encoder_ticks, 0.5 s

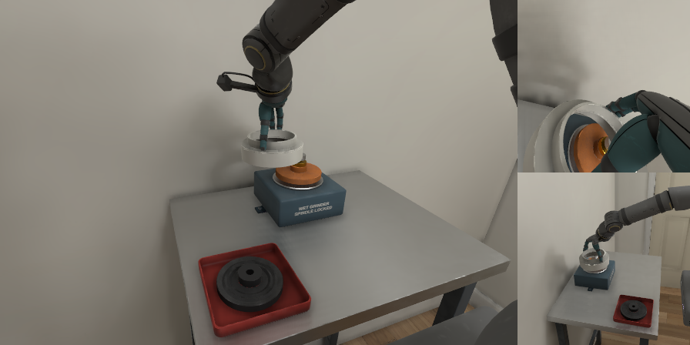R joints -38 23 -32 95 -25 38 64, 574 37 190, 6 0 -100, 81 -58 5, 81, tips 12 -18 99, 18 94 102, 3 93 104. Torso joints 579. Base. Camera 25 270 374, 85 -33 -41, -35 -94 2
1616,2311,1686,3128,1766,2477,2773,81,12,-18,99,18,94,102,3,93,104,579,0,0,2048

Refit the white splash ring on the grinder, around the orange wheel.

1768,2341,1705,3067,1854,2451,2651,81,10,-4,103,17,81,107,4,85,105,579,0,0,2048
